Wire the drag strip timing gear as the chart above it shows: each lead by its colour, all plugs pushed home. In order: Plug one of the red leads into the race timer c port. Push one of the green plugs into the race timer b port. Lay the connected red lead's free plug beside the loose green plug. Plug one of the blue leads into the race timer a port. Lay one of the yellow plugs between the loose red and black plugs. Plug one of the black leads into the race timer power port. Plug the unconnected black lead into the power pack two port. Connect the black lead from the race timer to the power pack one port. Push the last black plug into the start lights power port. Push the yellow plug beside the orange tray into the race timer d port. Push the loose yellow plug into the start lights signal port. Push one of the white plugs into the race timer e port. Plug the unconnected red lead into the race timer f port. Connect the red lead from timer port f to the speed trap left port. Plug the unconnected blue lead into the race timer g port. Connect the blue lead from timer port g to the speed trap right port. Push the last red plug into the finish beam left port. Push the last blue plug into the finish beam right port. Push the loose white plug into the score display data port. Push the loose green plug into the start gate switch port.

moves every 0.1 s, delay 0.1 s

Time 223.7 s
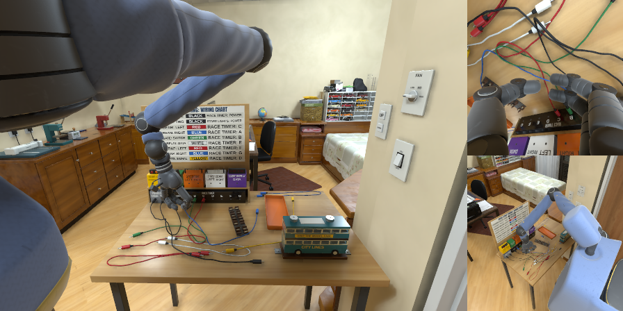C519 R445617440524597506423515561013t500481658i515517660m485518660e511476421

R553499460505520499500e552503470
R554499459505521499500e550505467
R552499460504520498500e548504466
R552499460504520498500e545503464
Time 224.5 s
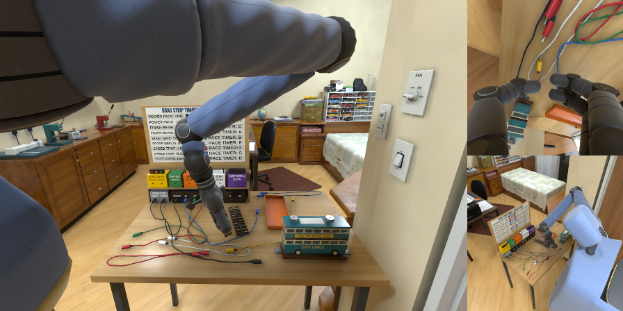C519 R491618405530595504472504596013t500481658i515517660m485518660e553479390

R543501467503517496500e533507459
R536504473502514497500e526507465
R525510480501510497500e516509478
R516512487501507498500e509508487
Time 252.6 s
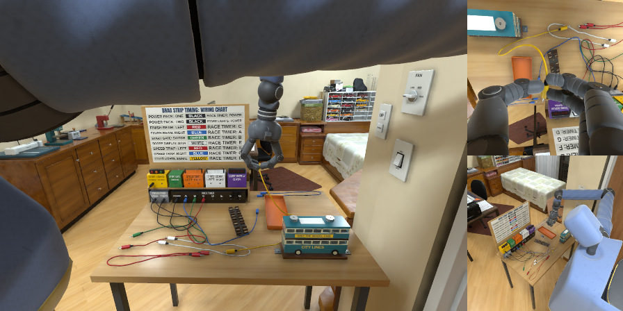C519 R517571429490599510401489505002t500487659i515510660m485513661e584476331

R450522501500498502500
R451527505500497503500e486493535
R453530508501497503500
R456532511501498502500
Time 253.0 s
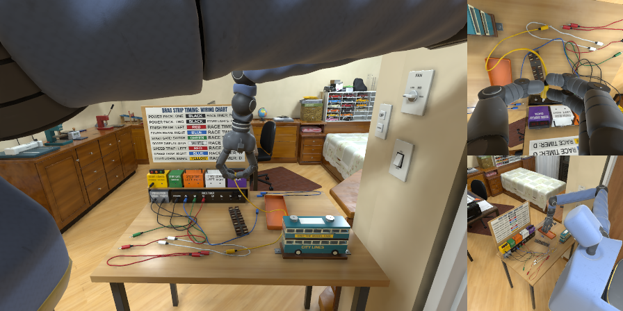C519 R493582431487599509401487501002t500487659i515510660m485513661e577471351

R458533514501498502500
R462532521501498503500e478504541
R468530530501497503500e475505541
R476527540501497503500e477508537
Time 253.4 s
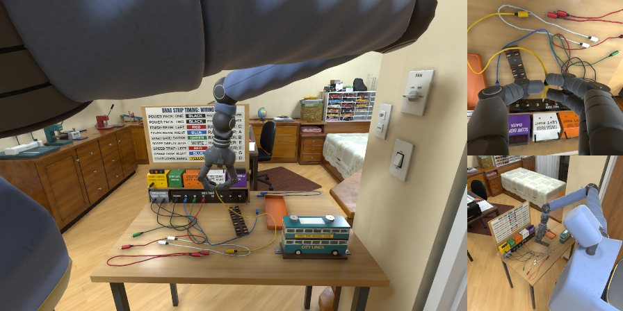C519 R477596439485598508401485498002t500487659i515510660m485513661e566471371

R484525545501497503500e478511533
R489527546e477513532
R492534542502498502500e477518530
R493540534e481523525
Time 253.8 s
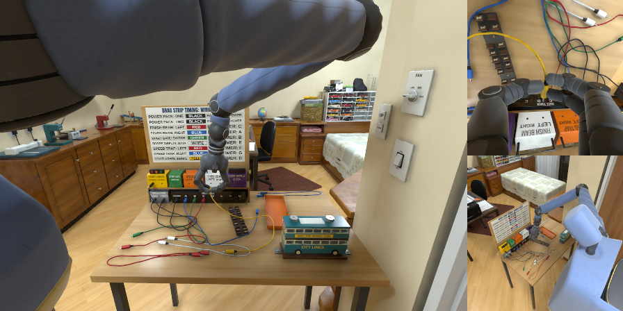C519 R471606455482598508402482495002t500487659i515510660m485513661e559473382

R495545526502498501500e483526522
R496544518e487529517
R498534512e491527511
R498520507
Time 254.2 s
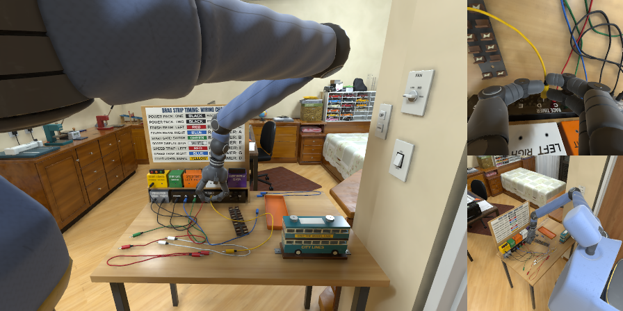C519 R469625467480598507402481492002t500487659i515510660m485513661e551483393

R499508503
hold
hold
hold
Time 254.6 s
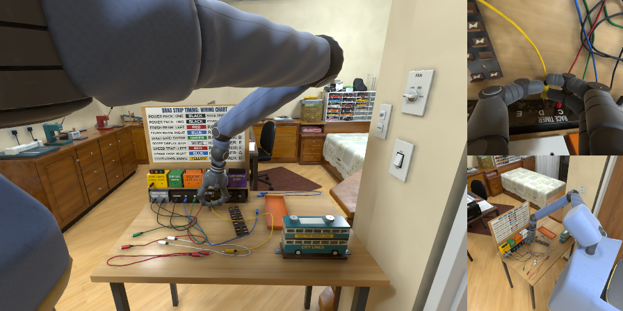C519 R469630469480598508402481492002t500487659i515510660m485513661e549487394

hold
hold
R499499499
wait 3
R499500503500501501500t500515490i500489493m500486492
R499502507500502501500m500485492
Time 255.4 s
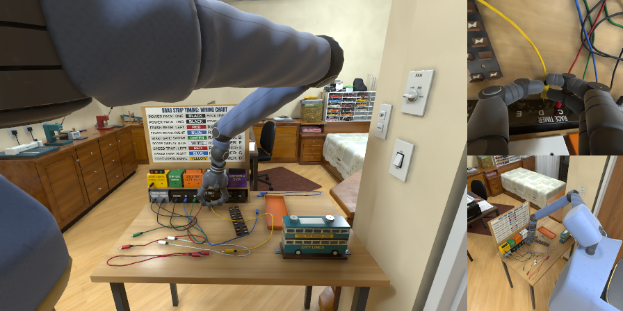C519 R469630469480598509402481492002t500487659i515510660m485513661e549487394

R499503509499503500500t500516490
R500503509499503500500
R499502508500503500500i500488493
R499500507
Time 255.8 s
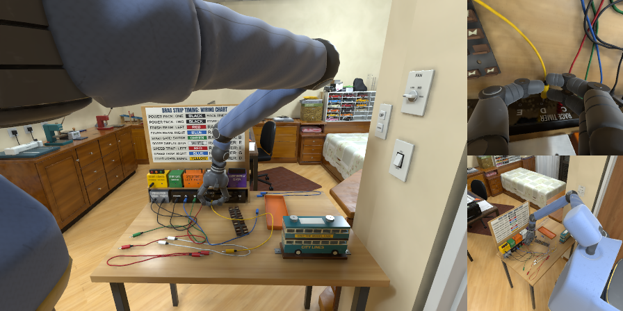C519 R469632473479597508402480496002t500487659i515510660m485513661e548489396

R499499506
R499498505500500500500
R499498504
hold
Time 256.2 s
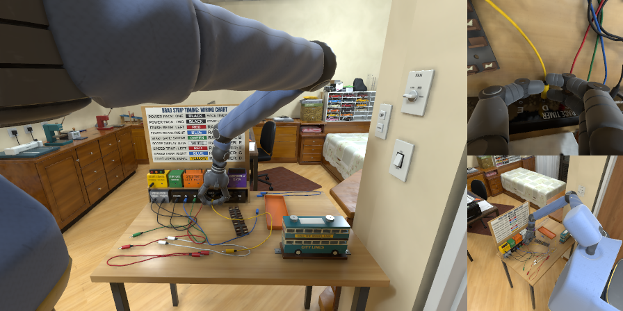C519 R469633476479597509402479497002t500487659i515510661m485513661e546490397

hold
hold
hold
R499497504
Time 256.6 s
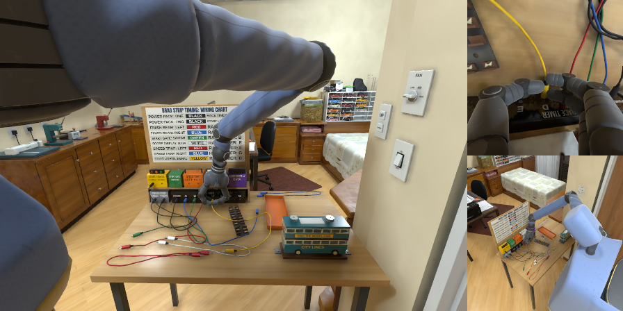C519 R469633476479597509402479497002t500487659i515510661m485513661e546490397

R500496507
R500496508
R499496508
R499496509
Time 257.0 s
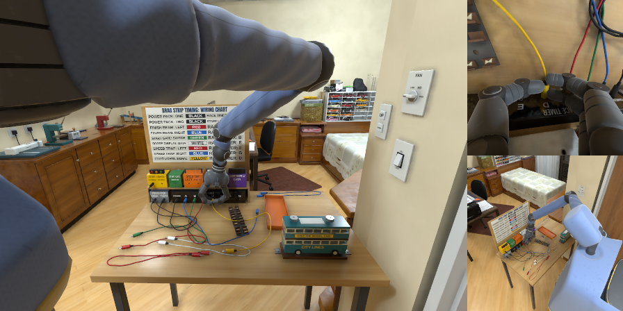C519 R469632477479598508402479497002t500487659i515510661m485513661e546490398

R499497510
R499497507
hold
hold
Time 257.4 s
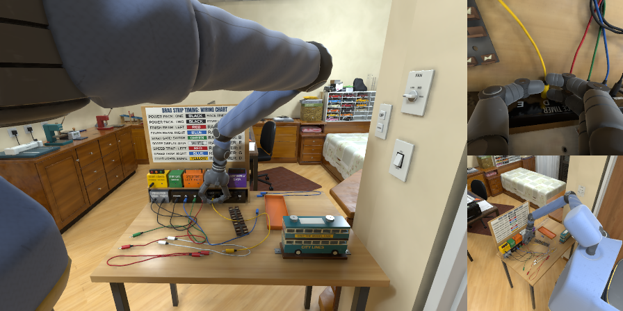C519 R469632478479598508402480497002t500487660i515510661m485513661e545490399

R499497504
R499498501
R499498499t500510493i500494495m500490494
R499498498t500499498i500504498m500500497
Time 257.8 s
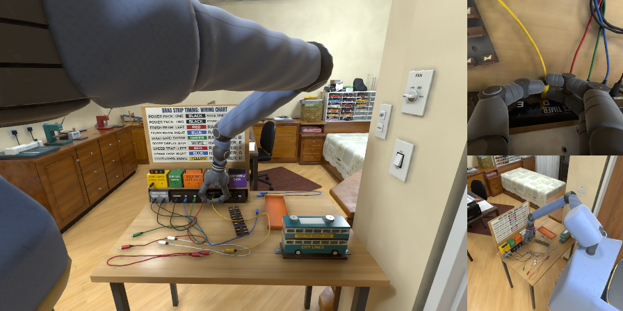C519 R469632478479597508402479497002t500487660i515510660m485513661e545490398

Rt500491501i500511500m500507499
Rt500490501i500511500m500508499
Rt500490500m500508500
Rt500496499m500503500
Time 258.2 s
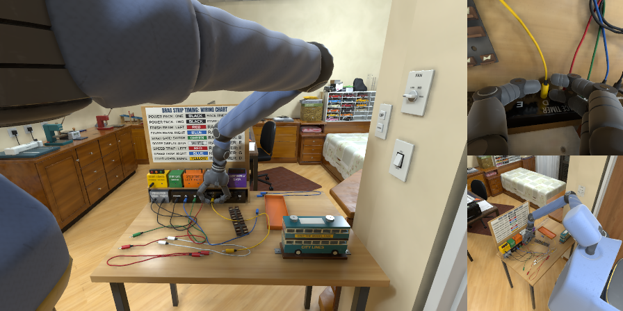C519 R469632478479597509402479497018t500479660i515519660m485519660e545490398

Rt500500499i500501500
hold
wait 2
R501490493
R503481488500499500500t500504500i500496500m500496500e509489492
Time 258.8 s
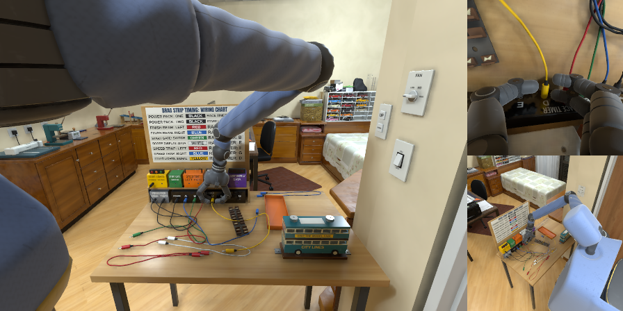C519 R469632478479597509402479497021t500478659i515521660m485521660e546490398

R506474482501494499500t500504498i500497499m500498499e513482488
R506472476502488499500t500503500i500497500m500497500
R510474468503480498500t500503498i500497499m500497499e523493476
R512479460504473498500t500507496i500494497m500494497e527501470
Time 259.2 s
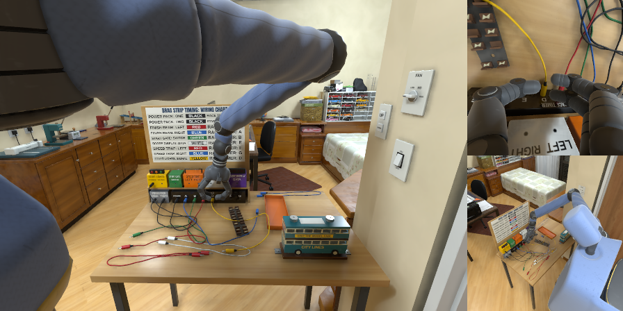C519 R472623471479597509403481489015t500481658i515518660m485519659e551483392

R514488456505469498500t500500499i500499500m500499500e528499468
R514494457506469499500t500498502i500501501m500501501e524501469
R514498456505469500500i500503502e526510465
R514500456505469500500t500498502e528512462
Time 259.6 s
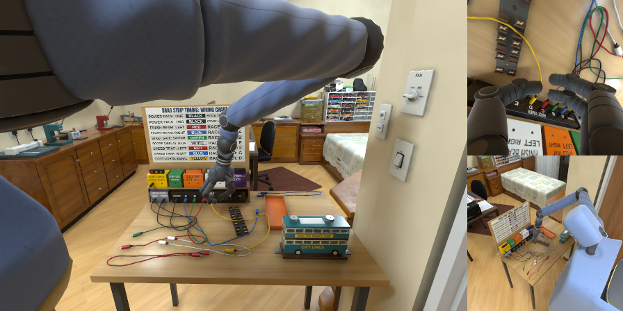C519 R477617454479597508416486447010t500483657i515516659m485516659e563482377

R515499456505469501500m500501501
R514499456505469502500
R514500456505469503500
R514498457505469504500e522513456
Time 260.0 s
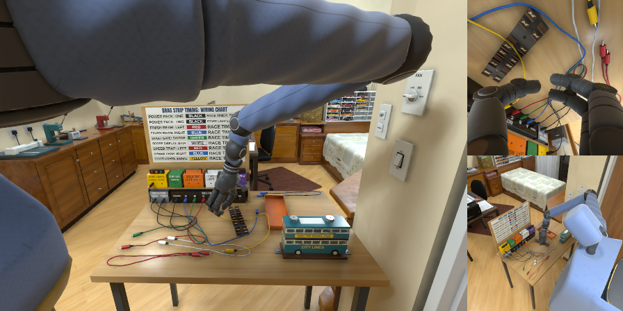C519 R483618435475597505448491415013t500481658i515517660m485517660e573486361

R515498458504469504500
R515500458504469504500
R513501461503471504500
R511506464502474504500
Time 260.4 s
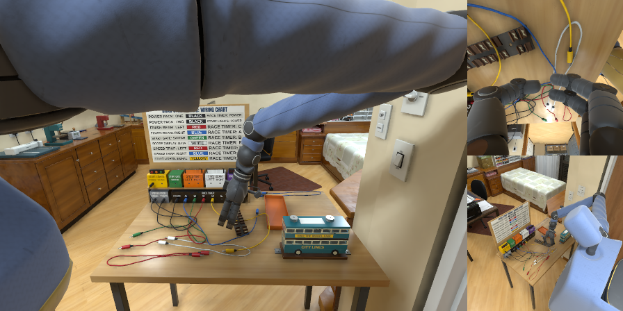C519 R490618415468595499498498400014t500481658i515517660m485517660e582490339

R508510473501480503500
R506512481500486502500
R503507490500493501500
hold
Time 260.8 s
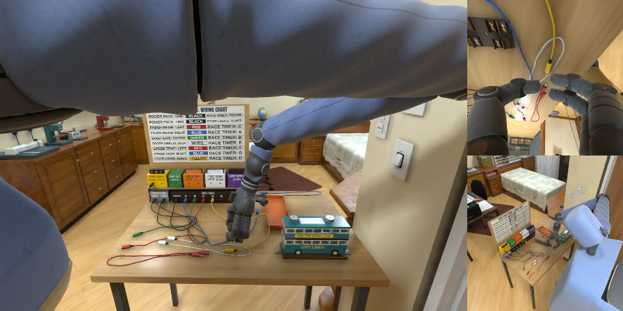C519 R493622405465593492523500403014t500481658i515517660m485517660e584492336

R499499499
R499499500500500500500
hold
hold
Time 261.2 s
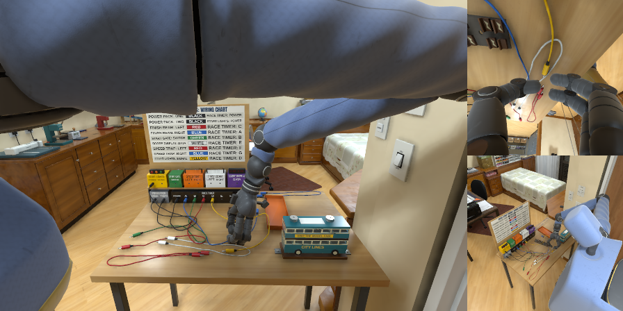C519 R494623404465593491525500403014t500481658i515517660m485517660e584492335

hold
R499502499501501497500
R499505499502503493500
R500509499503505489500
R500511499503506487500
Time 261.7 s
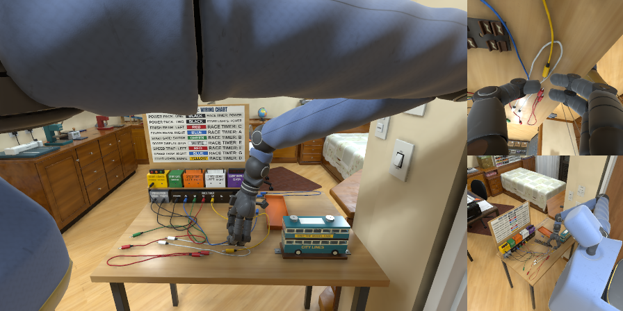C519 R494624404469595493523500403014t500481658i515517660m485517660e583492337

R500513499503506486500
R500513500503505487500
R500513499502504490500e492509518
R500513499501502493500e494512513
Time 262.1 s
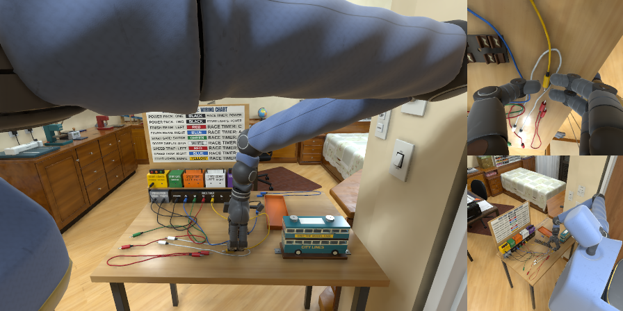C519 R495630405487599498515500401014t500481658i515517660m485517660e580493346

R500513498
R499512499
hold
R499501499
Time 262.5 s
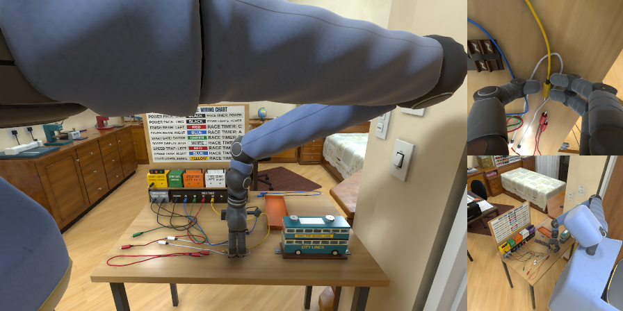C519 R495637404493600499513500401014t500481658i515517660m485517660e578497350

hold
hold
hold
hold
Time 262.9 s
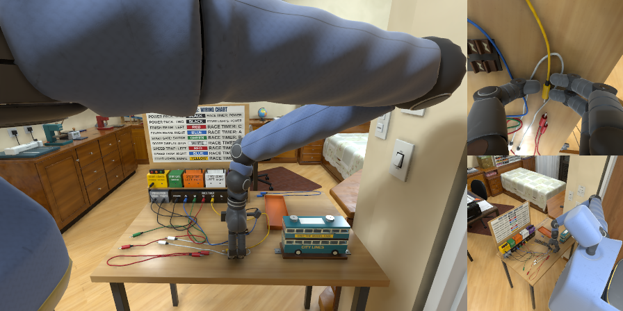C519 R495637404493600499513500401014t500481658i515517660m485517660e578497351

hold
R498498499t500505500i500495500m500495500
R497498499
Rt500505500m500495500
Rt500504500i500495500m500495500
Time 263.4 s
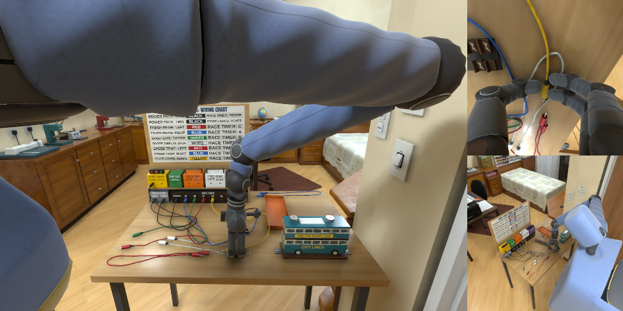C519 R495637405493600499513500401006t500485658i515514660m485514660e578497351

Rt500499500i500495500m500499500
Ri500495500
Ri500494499m500500499
R499499499500501499500t500504498i500498498m500496498
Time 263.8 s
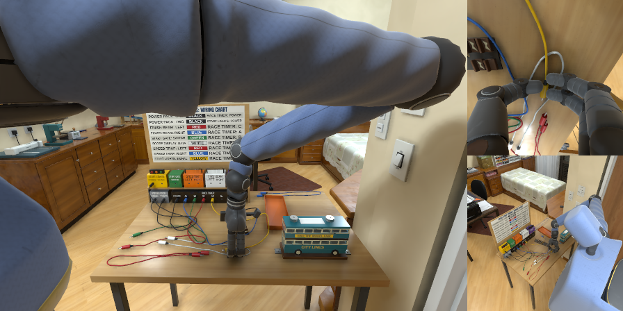C519 R495637404493600499513500401004t500485659i515510661m485513661e578497351

hold
R499499499500500500500
Rt500504498
Rt500505498i500498499
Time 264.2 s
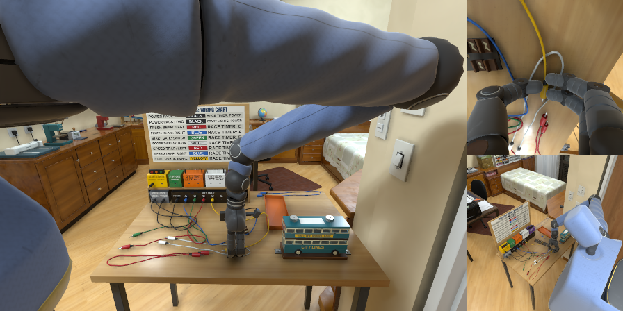C519 R495637404493600499513500401004t500485659i515510660m485513660e578497351

Rm500495498
Rt500505497i500497498
R499493499t500506497
R499482499i500496498m500494497
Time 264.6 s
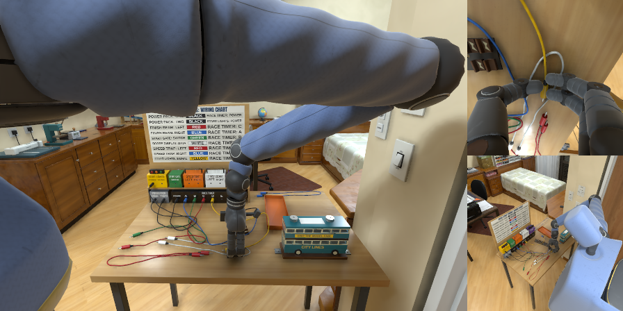C519 R495637404493600499513500401003t500485659i515510660m485513660e578497351

R500469501500502500500t500507497
R501461504499506500500t500507496i500495498m500493497
R502455507499509500500t500508495i500495497m500492496e505486489
R503451508498511500500i500494497e505485490
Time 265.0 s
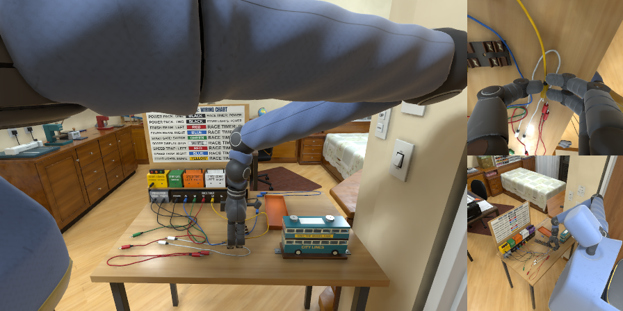C519 R495626405493600499509500400003t500486659i515510660m485513661e580494347

R503447510498512500500t500509495m500491496e503485490
R503446510498513500500i500493496
R503446510498513500500
R504447510497513500500t500510494m500490495
